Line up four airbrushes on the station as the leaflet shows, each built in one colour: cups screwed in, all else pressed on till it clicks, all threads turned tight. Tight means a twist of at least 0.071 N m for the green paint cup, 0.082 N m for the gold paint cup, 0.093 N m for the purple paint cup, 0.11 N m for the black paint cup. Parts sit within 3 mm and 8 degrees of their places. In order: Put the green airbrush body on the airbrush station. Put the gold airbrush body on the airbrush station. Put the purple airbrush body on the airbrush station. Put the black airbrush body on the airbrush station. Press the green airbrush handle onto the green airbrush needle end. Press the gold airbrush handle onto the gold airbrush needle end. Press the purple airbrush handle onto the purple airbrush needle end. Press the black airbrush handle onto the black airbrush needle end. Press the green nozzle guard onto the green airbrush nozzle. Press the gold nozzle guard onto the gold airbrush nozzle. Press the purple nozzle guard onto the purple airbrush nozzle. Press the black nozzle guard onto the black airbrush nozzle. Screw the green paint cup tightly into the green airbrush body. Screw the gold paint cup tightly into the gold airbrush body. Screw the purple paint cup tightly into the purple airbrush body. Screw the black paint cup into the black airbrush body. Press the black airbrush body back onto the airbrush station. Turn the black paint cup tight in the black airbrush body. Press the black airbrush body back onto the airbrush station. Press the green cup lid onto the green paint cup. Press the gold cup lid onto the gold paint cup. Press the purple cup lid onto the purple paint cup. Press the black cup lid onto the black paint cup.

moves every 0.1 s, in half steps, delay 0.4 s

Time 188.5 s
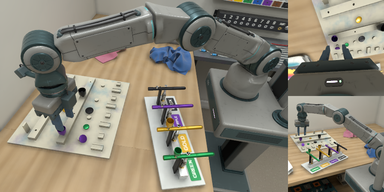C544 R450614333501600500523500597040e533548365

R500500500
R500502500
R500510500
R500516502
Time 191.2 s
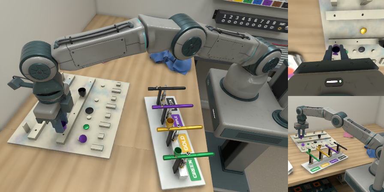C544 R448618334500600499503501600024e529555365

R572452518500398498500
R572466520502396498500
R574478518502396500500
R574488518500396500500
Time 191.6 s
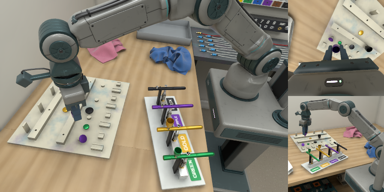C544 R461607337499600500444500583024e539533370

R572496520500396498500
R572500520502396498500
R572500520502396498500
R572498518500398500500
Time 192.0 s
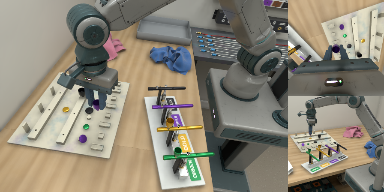C544 R476600341500600501403500523024e549517379

R572498520500398500500
R572498520500396498500
R574496520502396498500
R572496518500396498500
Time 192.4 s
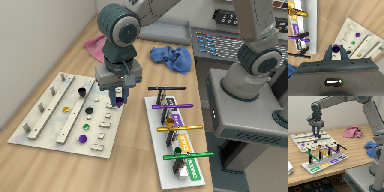C544 R491600344500600501413501450024e557508387

R572496518500396498500e551472523
R568496517500400498500
R564496517502408500500
R550496514500428500500
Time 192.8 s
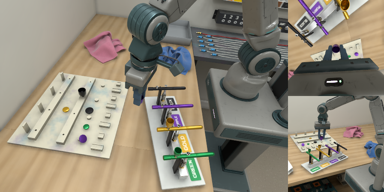C544 R506600348499600502470501405024e566501395

R535498510500450498500
R517500505500474498500
R506500501
R502498500500498500500
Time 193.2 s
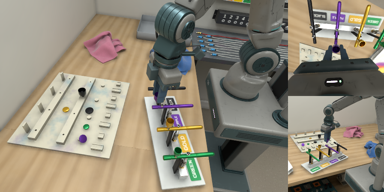C544 R520599351499600502537502407024e577496399

hold
hold
R500502500
R500506500
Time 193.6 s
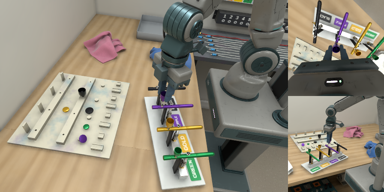C544 R523599352499600502552502415024e581494400

R500510500
R500514500
R500516500
R500514500
R500510500
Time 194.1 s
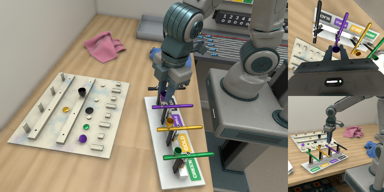C544 R523599352499600502553502415024e580495400

R500506500
R500504502500506500500
R500504502500538500500
R500504502500574500500
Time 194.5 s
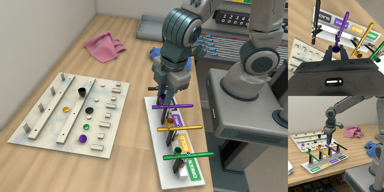C544 R523602352499600502553502415024e579495400

R500502502500594500500
R500502502500600500500
R500500500502600502500
R500500500502598502500
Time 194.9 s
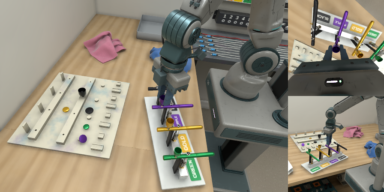C544 R523603352500600502544502410024e578495400

R500500502500598502500
R500500502500598500500
R500500502500598500500
R500500502500598502500
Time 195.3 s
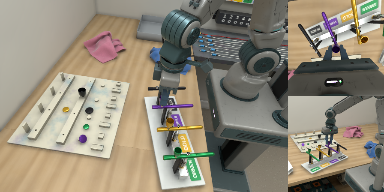C544 R523603352500600502477502403024e580495396

R500500502500598502500
R500500502500596502500
R500500502500596500500
R500500502500598500500
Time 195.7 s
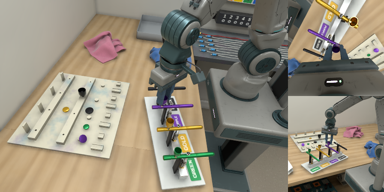C544 R523603352500600502420501440024e582494394

R500500502500598502500
R500500500500598502500
R500500502500598502500
R500500502500598502500
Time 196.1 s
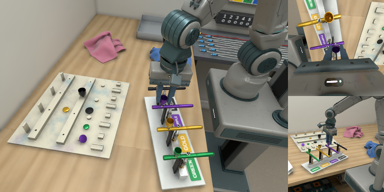C544 R523603352500600501400500506024e583494392

R500500500500598502500
R500500500500596502500
R500500500500596502500
R500500500500598502500
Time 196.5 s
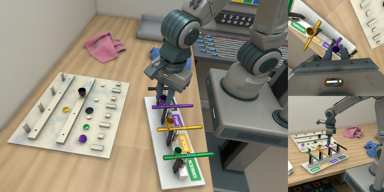C544 R523603352500600501428499569024e584494390

R500500500500598500500
R500500500500598500500
R500500500500598502500
R500500500500596502500
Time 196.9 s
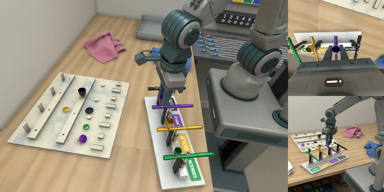C544 R523603352500600501489499599024e585494388

R500500500500596502500
R500500500500598502500
R500500500500598502500
R500500500500598502500
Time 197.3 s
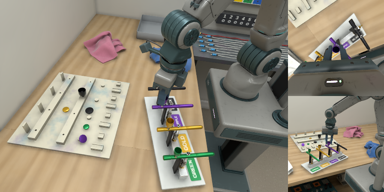C544 R523603352500600502548499588024e586494386

R500500500500596502500
R500498500499596504500
R500498500499598504500
R500498500499598504500
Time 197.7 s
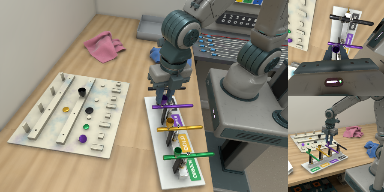C544 R523603352500600502596499528024e587494385

R500500500500598502500
R500504502498598500500
R501516504497588493510
R497502504500552500509
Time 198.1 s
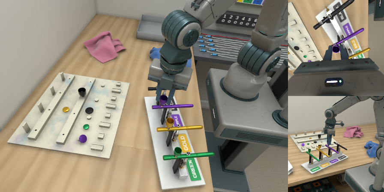C544 R523603352500600502592501460024e588494383

R498494498503520505500
hold
hold
hold
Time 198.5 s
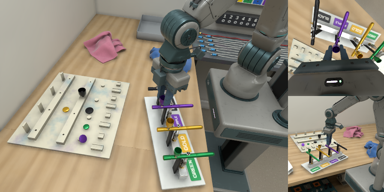C544 R524603352502600500547499412031e588494380

hold
hold
R500500500
R500500500500488500500
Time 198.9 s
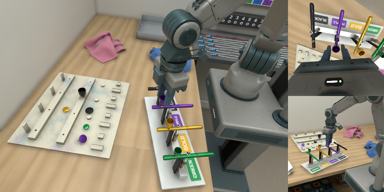C544 R524603352500600502539501408033e593495373

R500500500500452500500
R500500500500420500500
R500500500500406498500
R500500500500404498500
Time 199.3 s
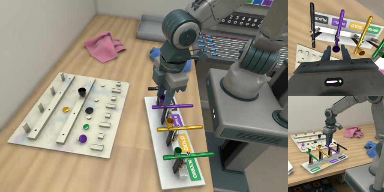C544 R523603352500600502539501408033e593495373

R500500500500402498500
R502500500500402498500
R500500500500402500500
R500500502500402500500
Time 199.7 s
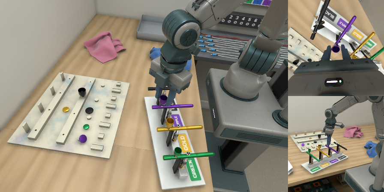C544 R523603352500600502571501430033e592494375

R500500502500402498500
R500500500500404498500
R500500500500404498500
R500500500500402498500
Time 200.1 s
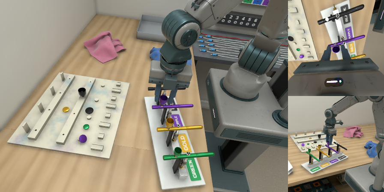C544 R523603352500600502600500501033e591494378

R500500500500402498500
R500500500500404498500
R500500502500404498500
R500500502500402498500
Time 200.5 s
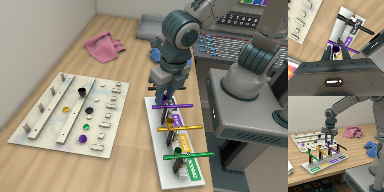C544 R523603352500600502576499565033e589494380

R500500500500402500500
R500500500500402500500
R502500500500402498500
R500500500500402498500
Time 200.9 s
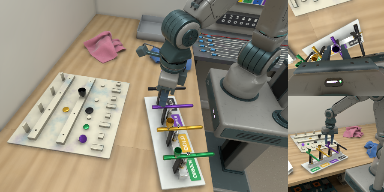C544 R523603352500600502517498599033e588494382

R500500500500404498500
R500500500500404498500
R500500500500402498500
R500500500500402500500
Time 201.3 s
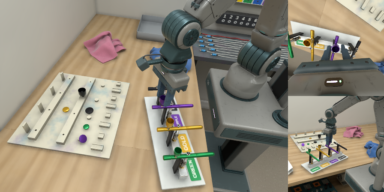C544 R523603352500600502449498586033e587494384

R500500502500402500500
R500500502500404500500
R500500500500404498500
R500500500500402498500
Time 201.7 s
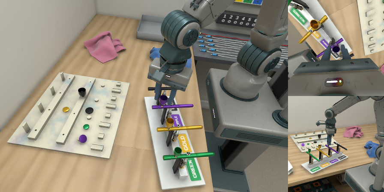C544 R523603352500600502406500533033e586494385

R500500500500402498500
R500500500500402500500
R500500500500402500500
R500500500500404500500
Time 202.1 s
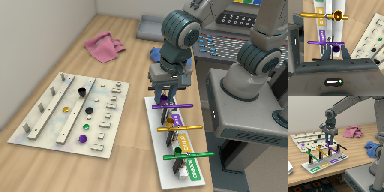C544 R523603352500600502406501465033e586494387

R500502500500404498500
R502500502500402498500
R500500502500402498500
R500500500500402500500
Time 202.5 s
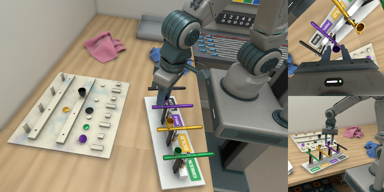C544 R523603352500600502452501412033e585494389

R500500500500420500500
R500500500500458500500
R500500502500488500480
hold
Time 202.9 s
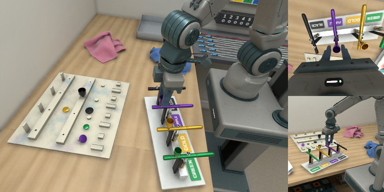C544 R523603352500600502520502402033e583494391

hold
hold
R500500502500518500500
R500500502500554500500
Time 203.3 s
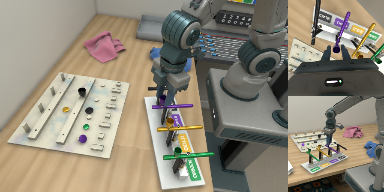C544 R523603352500600502553502415025e582494394

R500500502500584500500
R500500502500598502500
R500500502500600502500
R500500502500600502500
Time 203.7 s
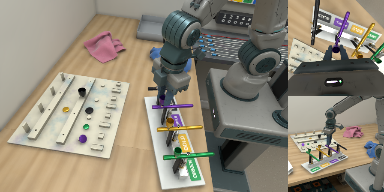C544 R524603352500600502550502413024e582494394

R499500504500598502500
R499500504500598502500
R500498502500600500500
R500498502500600500500
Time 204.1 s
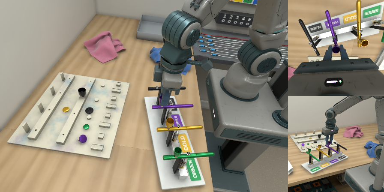C544 R524603352500600501489501401024e583494392

R499498504500600500500
R500498502500598502500
R502498502500598502500
R502498502500600502500
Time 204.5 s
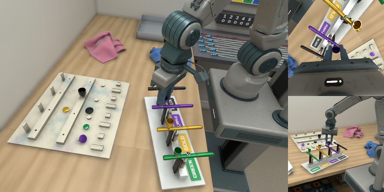C544 R524603352499600501434501425024e584494390

R502498502500600500500
R502498502500600500500
R502498502500598502500
R502498502500598502500
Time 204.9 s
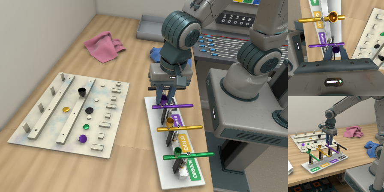C544 R523603352500600501400500494024e585494389

R502498502500598502500
R502498500500600500500
R502498500500600500500
R502498500500598500500
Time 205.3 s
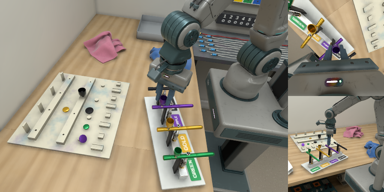C544 R523603352500600501420499560024e585494387

R502498500500598502500
R502498500500598502500
R502498500500598502500
R502498498500598500500
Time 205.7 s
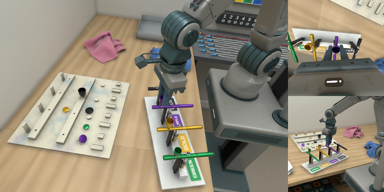C544 R523603352500600502477498597024e586494385

R500498498500598502500
R500498498500598502500
R500498498498598502500
R500498498498598502500
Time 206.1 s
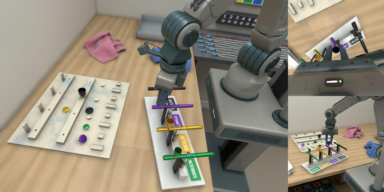C544 R523603352500600502537499593024e587494384

R500498498498596502500
R500498498500596502500
R498498498500598502500
R498498498499598504500
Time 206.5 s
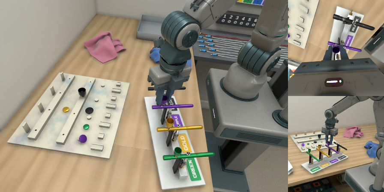C544 R523603352500600502592499538024e588494382

R498498498499598504500
R498498500499596504500
R500502502498598500510
R498500502500574502509
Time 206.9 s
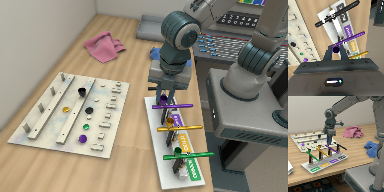C544 R523603352501600502595500470024e588494380

R498498500502536502500
hold
hold
hold
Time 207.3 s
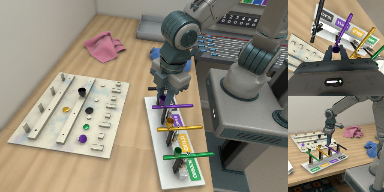C544 R524603352501600501554500416025e589494379

hold
hold
hold
R500500500500492500500
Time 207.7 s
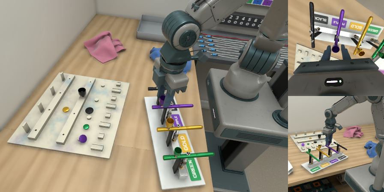C544 R523603352500600502540501408033e592495373

R500500500500458500500
R500500500500422500500
R500498500498406498500
R500500500500402498500
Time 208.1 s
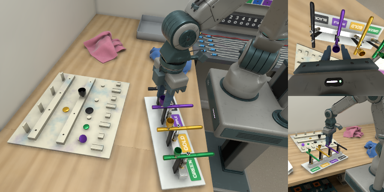C544 R523603352500600502540502408033e592495373

R500500500500402498500
R502500500500402498500
R500498502500404498500
R500500502498404498500
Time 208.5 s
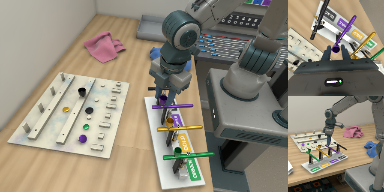C544 R523603352500600502576501435033e591494375

R500500500498402498500
R500500500500402498500
R500500500500404500500
R500500500500404500500
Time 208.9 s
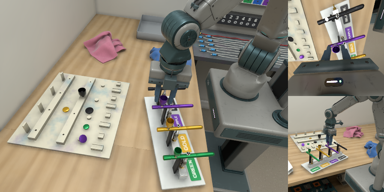C544 R523603352501600502600499500033e590494378

R502500502500402498500
R500500500500402498500
R500500500500402498500
R500500500500404498500
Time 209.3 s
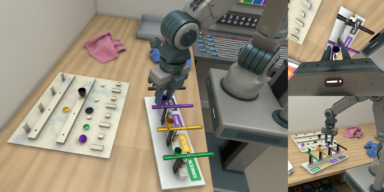C544 R523603352501600502582498557033e589494380

R500500500500404498500
R500500500500402498500
R500500502500402500500
R500500502500404500500
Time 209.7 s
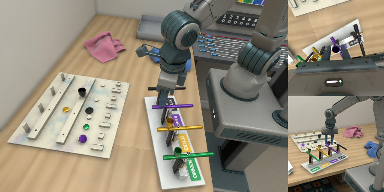C544 R523603352501600502517498598033e588494382

R500500500500404498500
R500500500500402498500
R500500500500402498500
R502500500500404500500
